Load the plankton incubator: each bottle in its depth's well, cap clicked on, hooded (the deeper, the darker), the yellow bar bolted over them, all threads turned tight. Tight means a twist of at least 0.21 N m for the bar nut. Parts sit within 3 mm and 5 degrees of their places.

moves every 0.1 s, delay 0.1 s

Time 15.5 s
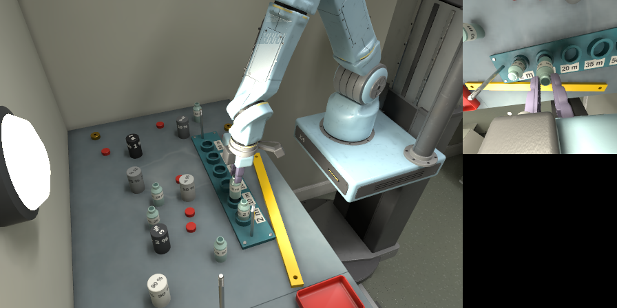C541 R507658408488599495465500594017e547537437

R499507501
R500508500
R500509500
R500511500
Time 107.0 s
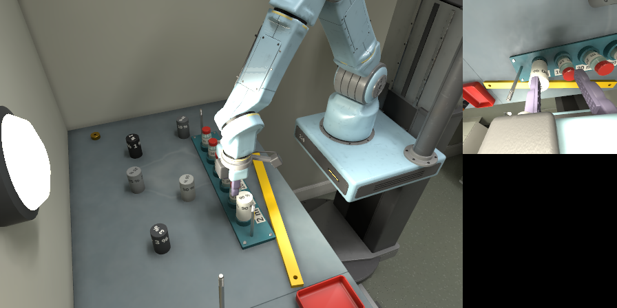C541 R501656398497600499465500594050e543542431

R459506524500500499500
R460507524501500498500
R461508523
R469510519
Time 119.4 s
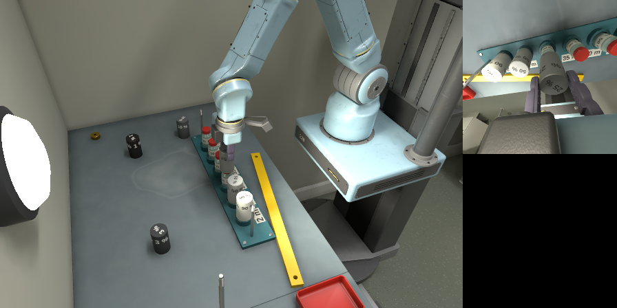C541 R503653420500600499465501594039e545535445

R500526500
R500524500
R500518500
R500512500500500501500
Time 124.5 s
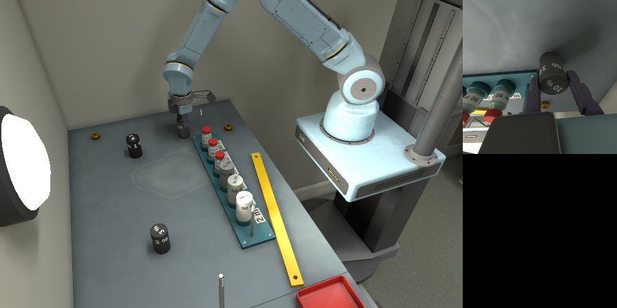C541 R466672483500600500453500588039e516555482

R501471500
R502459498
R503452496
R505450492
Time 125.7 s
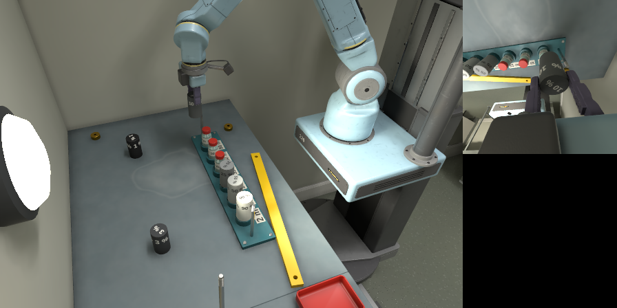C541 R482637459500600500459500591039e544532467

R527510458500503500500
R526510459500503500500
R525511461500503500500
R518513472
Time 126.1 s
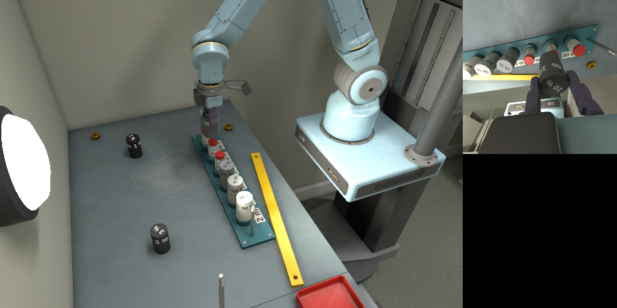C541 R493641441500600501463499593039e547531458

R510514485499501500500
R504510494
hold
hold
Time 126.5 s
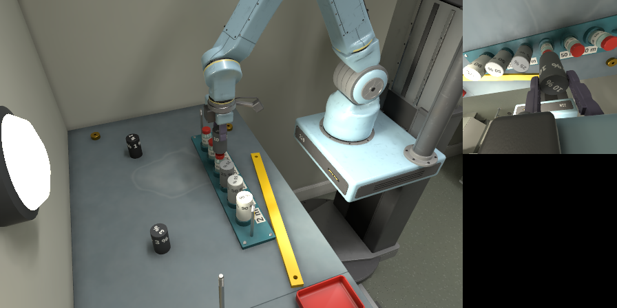C541 R498646435500600500465500594039e546532456

hold
R499503500
R499507500
R499510500
R500512500
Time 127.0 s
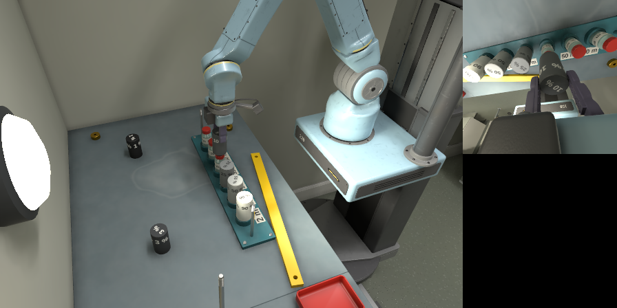C541 R497648435500600500465500594039e544533455

R500519500
R500525500
R500526500
R500524500
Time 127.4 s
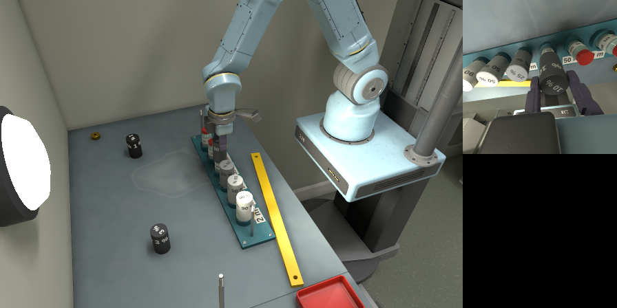C541 R497657435500600500465500594039e537538453

R500518500
R500512500
R500505501
hold
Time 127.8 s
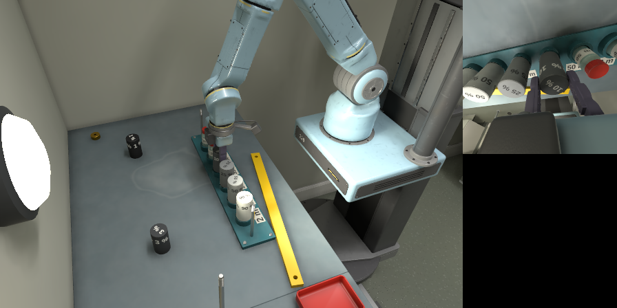C541 R497664435500600500465500594039e534541451

hold
hold
R500500500501500500511
hold
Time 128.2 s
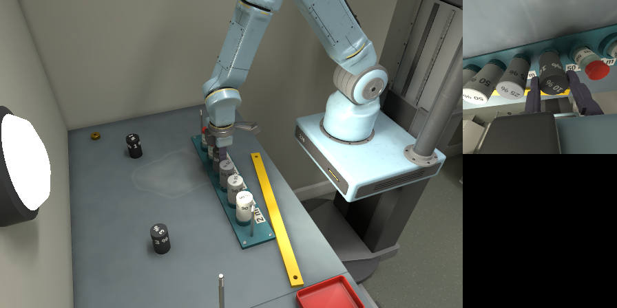C541 R497664435500600500465500594042e534541451

hold
hold
hold
R500498498
R501495497
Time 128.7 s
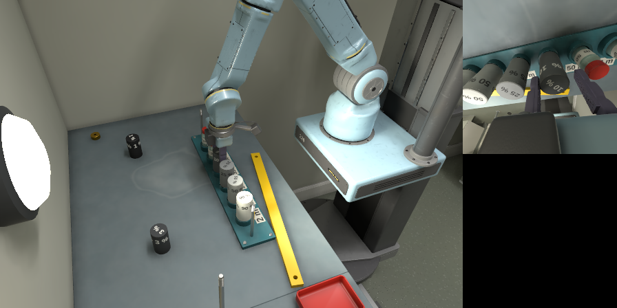C541 R497664435500600501465499594050e534541450

R499484494
R495476490
R487479476
R480489463
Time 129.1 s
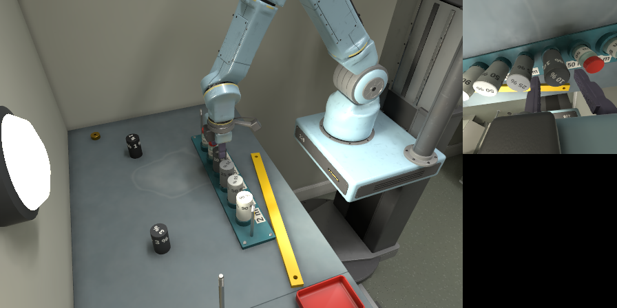C541 R496657431500600501465499594050e538538450

R476497455
R476501455
R475503454499500500500
R476504454
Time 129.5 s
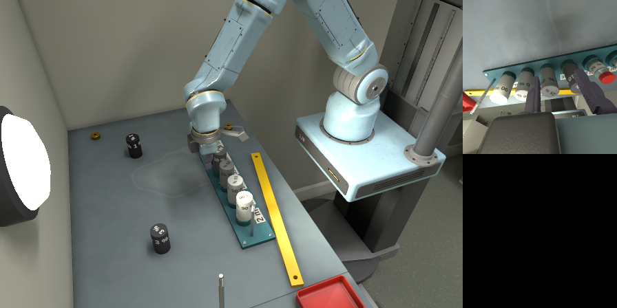C541 R485655412500600501465499594050e533545439

R476504455
R475505454
R475505455
R476505455
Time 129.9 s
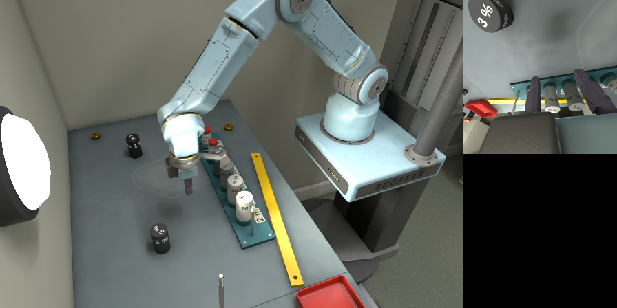C541 R475657392500600500465500594050e527557428

R476505456
R478507459
R484511469
R490513483
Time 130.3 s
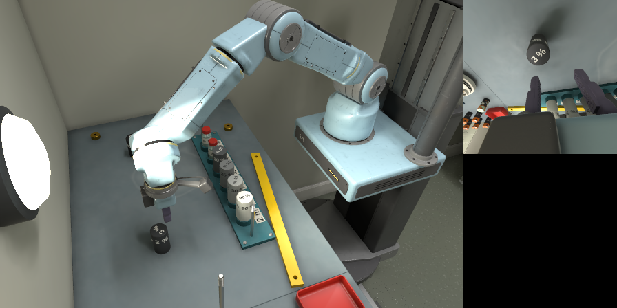C541 R465660374500600501465500594050e522572418

R495508493
hold
hold
R500500500
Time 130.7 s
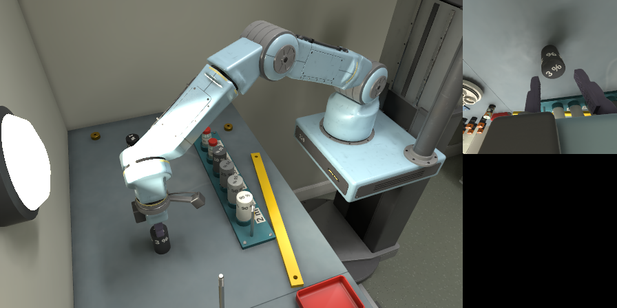C541 R464663371500600500465500594050e521575417

R500501500
R500506500
R500511500
R499515500
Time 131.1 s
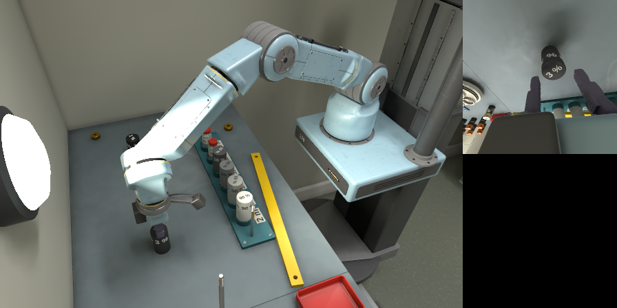C541 R464666371500600500465500594050e521576416

R499516500
R499514501
R500511502
R500506502
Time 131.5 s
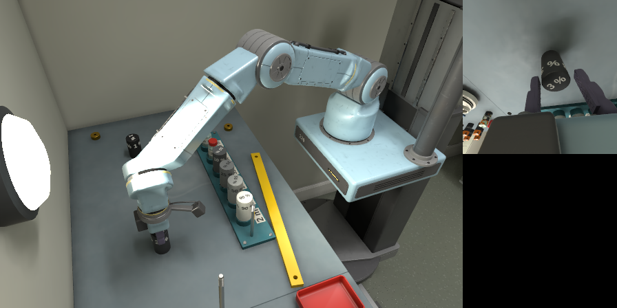C541 R463672372500600500465500594050e519579416

R500502501
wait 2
R500500500500501500486
hold
R500500500500500500500
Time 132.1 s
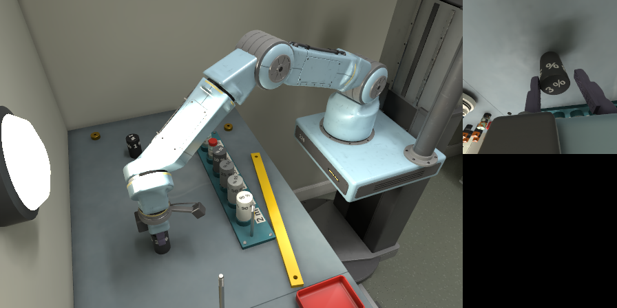C541 R463672372500600500466500594048e519580416

hold
hold
hold
R501493503500500500495
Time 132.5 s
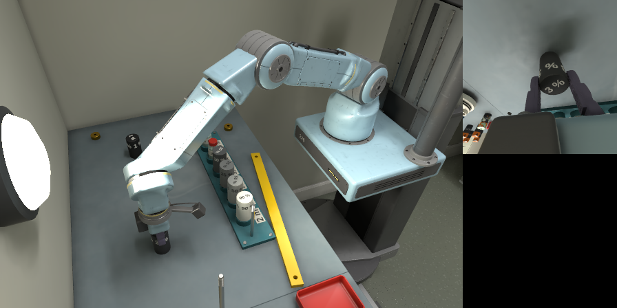C541 R463672372500600500465500594039e519580416

R503481509
R508472521
R513473535
R516476544
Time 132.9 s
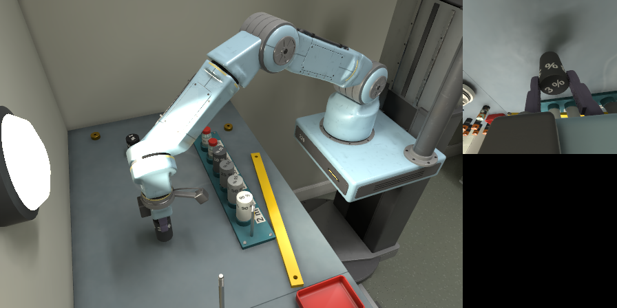C541 R467663381500600500465500594039e522567422

R517479547
R518480548
R518482547
R519482548
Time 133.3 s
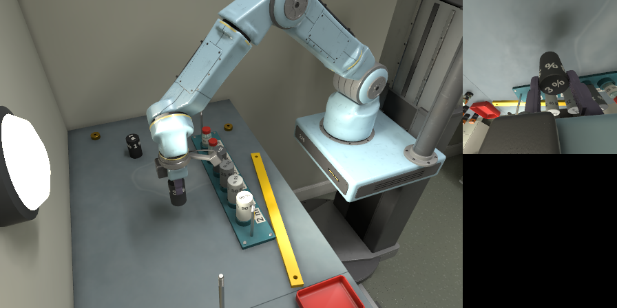C541 R474654401500600500466500594039e529551435

R518482548
R518482548
R518483548
R518483548
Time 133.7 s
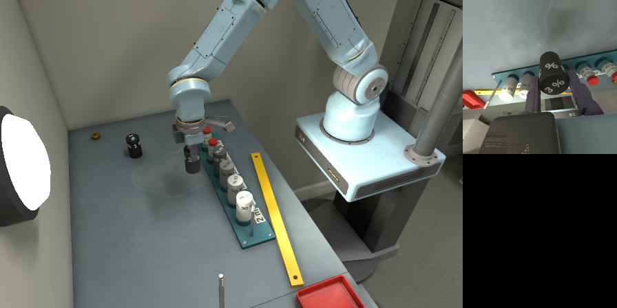C541 R482646422500600500465500594039e537539449

R517483548
R518486549
R518493548
R514504539
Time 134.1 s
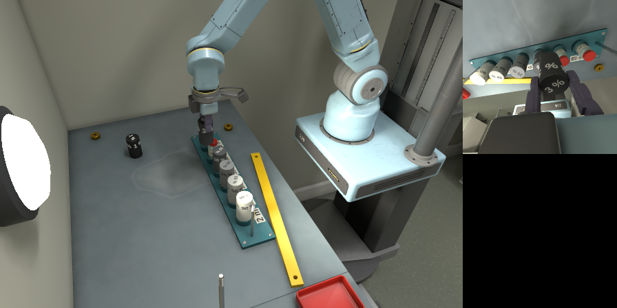C541 R490640443500600500465500594039e546531460

R508516521
R503518508
R501510502
hold
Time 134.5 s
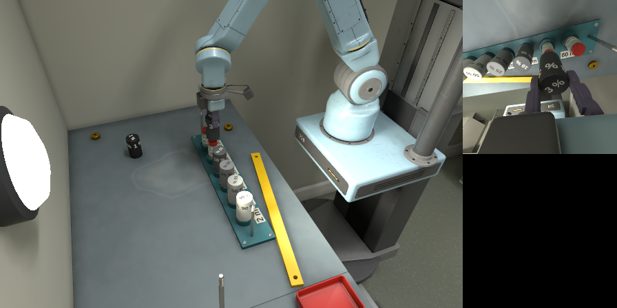C541 R492646449500600500465500594039e544532462

hold
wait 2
R499504500
R499508500
R499511500
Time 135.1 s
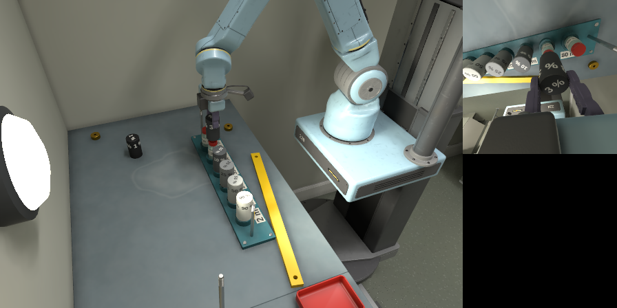C541 R492647449500600500465500594039e543533462

R500513500500500501500
R500519500
R500524500
R500526500
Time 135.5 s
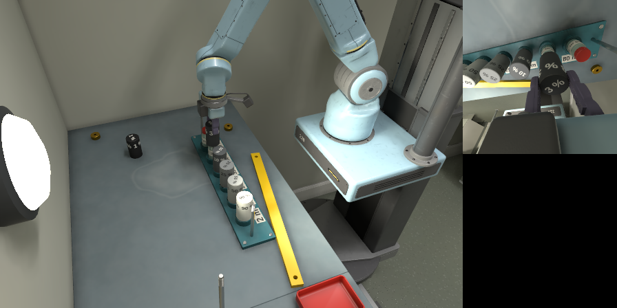C541 R492654449499600500465500594039e537536461

R500525500
R500518500
R500511500
R500505500
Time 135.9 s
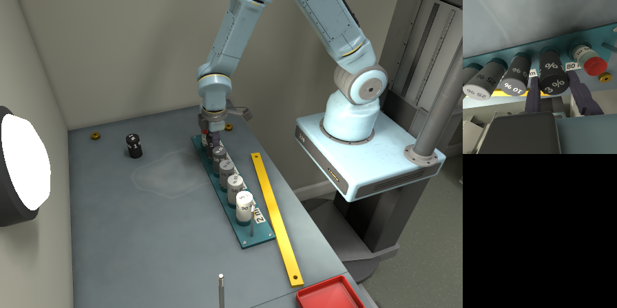C541 R492663449499600500465500594039e531541459

hold
hold
R500500500500500500511
hold
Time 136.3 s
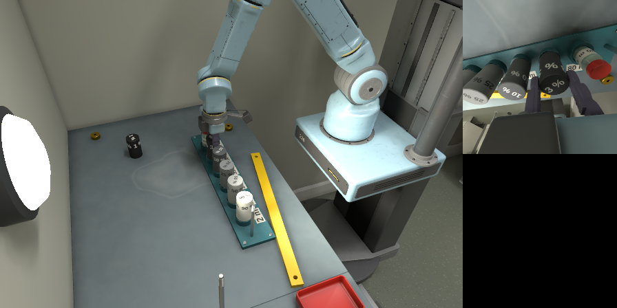C541 R492664449499600500465500594039e531541459

hold
hold
hold
R500498499
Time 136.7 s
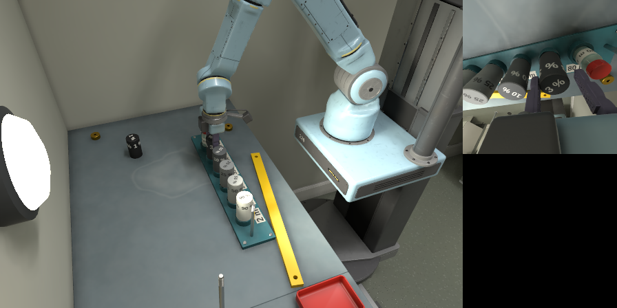C541 R492664449499600500465500594050e531541459

R500494499
R496484499
R488476501
R471479504
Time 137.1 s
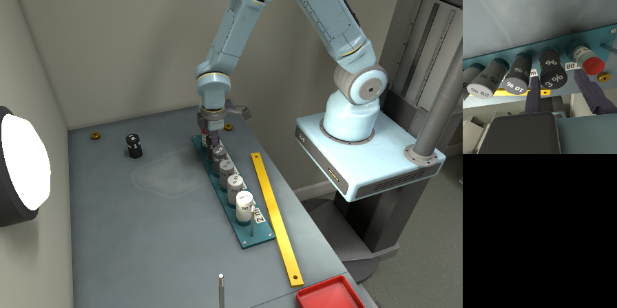C541 R490658449499600500465500594050e534538460

R456489507
R448498508500500499500
R448503508
R448505508
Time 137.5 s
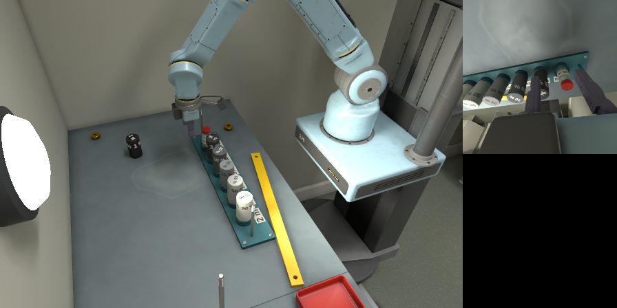C541 R469656452500600500465500594050e525545463

R448505508
R448504508
R448505508
R448507508
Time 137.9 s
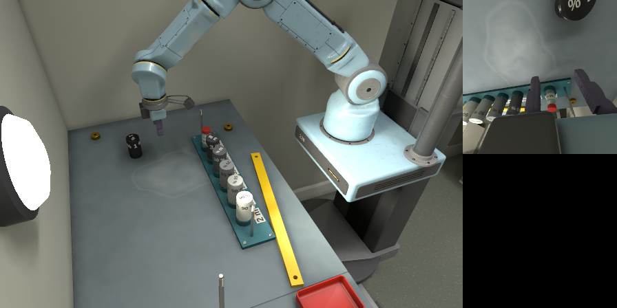C541 R446658455500600500465500594050e513559464

R451508507
R465511505
R479513503
R491509502
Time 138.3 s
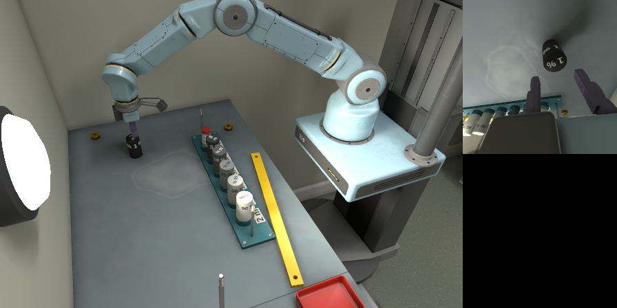C541 R431662458500600500465500594050e503574465

hold
hold
hold
R499505499
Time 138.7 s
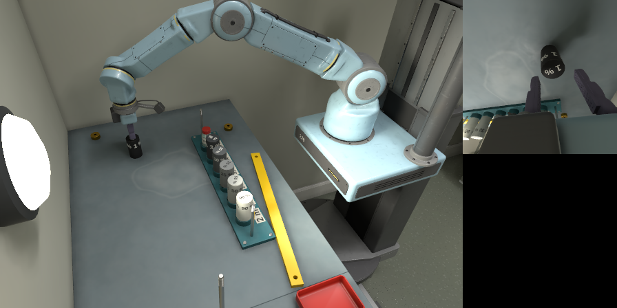C541 R430663458500600500465500594050e503575465

R499510499
R500515499
R500516500
R499514501
